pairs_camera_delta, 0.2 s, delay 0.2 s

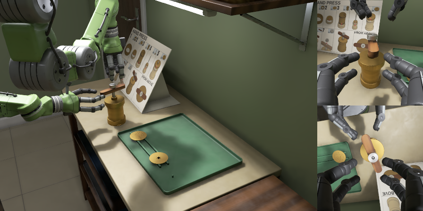R -170 -123 1229, 4 88 48, -34 -44 83, 45, tips 18 -31 146, 18 30 147, -18 28 146, -18 -28 146. L -238 -27 1237, 77 -14 62, 62 35 -70, 43, tips 19 32 146, 18 -27 145, -18 -33 147, -18 33 147. Base. Camera 683, -3 -88 -47

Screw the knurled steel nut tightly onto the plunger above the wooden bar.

R: position x=-15 y=+8 z=-61 rotation rx=-0.3 ry=+0.0 rz=+0.0 grip=+1 thumb thumb_x=+0 thumb_y=+0 thumb_z=+0 index index_x=+0 index_y=+1 index_z=+0 middle middle_x=+0 middle_y=+2 middle_z=+0 ring ring_x=+0 ring_y=-1 ring_z=+1 | L: position x=-41 y=+18 z=-32 rotation rx=+0.1 ry=+0.0 rz=-0.1 grip=+7 thumb thumb_x=+0 thumb_y=+1 thumb_z=+0 index index_x=+0 index_y=-5 index_z=+1 middle middle_x=+0 middle_y=+0 middle_z=+0 ring ring_x=+0 ring_y=+0 ring_z=+0 | base forward=+0 left=+0 turn_left=+0.0
